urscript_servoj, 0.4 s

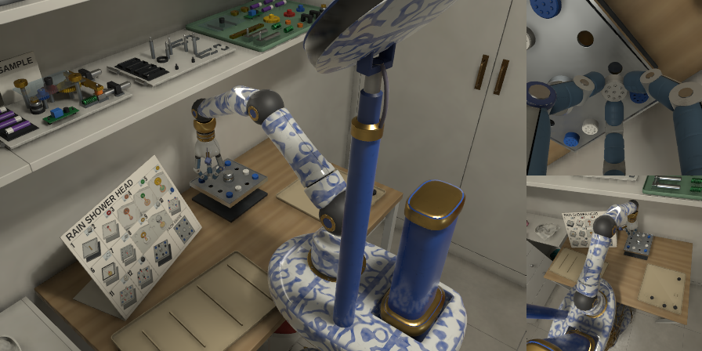R joints 6 48 -2 71 1 61 -26, 631 -73 140, 0 0 -100, 95 31 0, 20, tips 0 -18 147, 16 9 147, -15 9 146. Torso joints 578. Base. Camera -408 829 1118, 53 -61 -59, -76 -65 -2
servoj([0.1092, 0.8378, -0.0306, 1.2389, 0.0253, 1.0632, -0.4585])
rq_move(219)
set_thumb([0.000, -0.018, 0.147])
set_index([0.016, 0.009, 0.147])
set_middle([-0.015, 0.009, 0.146])
set_torso([0.578])
set_base([0.000, 0.000, 0.0000])

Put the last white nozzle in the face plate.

servoj([0.1099, 0.8742, -0.0292, 1.2447, 0.0257, 1.0208, -0.4585])
rq_move(247)
set_thumb([0.000, -0.014, 0.145])
set_index([0.011, 0.005, 0.144])
set_middle([-0.010, 0.006, 0.144])
set_base([0.000, 0.000, 0.0001])
